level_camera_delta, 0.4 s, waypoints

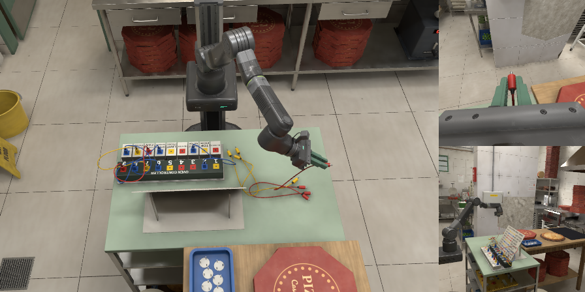R 361 1198 777, 87 45 -19, -16 -11 -98, 14. Base. Camera 1536, -1 81 58, 100 1 0

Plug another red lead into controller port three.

R491434515502501495486 B500500500
